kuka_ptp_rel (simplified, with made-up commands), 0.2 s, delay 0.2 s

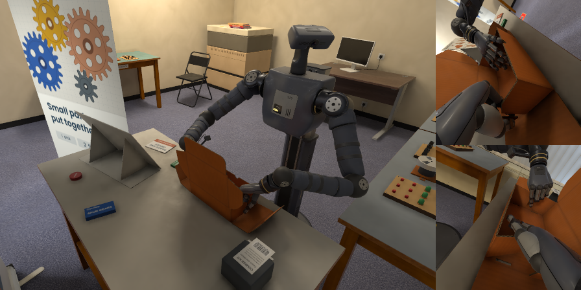R joints 42 31 -49 83 89 -79 -48, 473 -96 808, -26 6 -96, 7 100 5, 19, tips 59 103 74, 26 141 101, 4 133 118, -15 134 108, -40 123 85. L joints 23 37 -32 107 60 -63 -54, 515 142 832, 39 1 -92, -14 99 -5, 0, tips 9 -33 125, 17 -48 124, 7 -45 62, -10 -44 54, -22 -42 51. Torso joints 687. Base. Camera 1130 635 1559, -60 -64 -49, -74 67 3

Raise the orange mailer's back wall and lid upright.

R: PTP_REL {A1 0.03, A2 -0.06, A3 -0.01, A4 -0.15, A5 0.01, A6 -0.01, A7 -0.08}
R: GRIP(18.4)
L: PTP_REL {A1 2.63, A2 1.34, A3 1.24, A4 3.80, A5 1.88, A6 -4.17, A7 3.95}
L: GRIP(25.2)
L: SET_thumb({thumb_x 3.2, thumb_y 15.4, thumb_z 0.7})
L: SET_index({index_x -1.2, index_y -18.7, index_z 0.9})
L: SET_middle({middle_x -1.0, middle_y 1.0, middle_z 7.4})
L: SET_ring({ring_x 0.1, ring_y 3.3, ring_z 4.7})
L: SET_little({little_x -0.5, little_y 1.0, little_z 3.9})
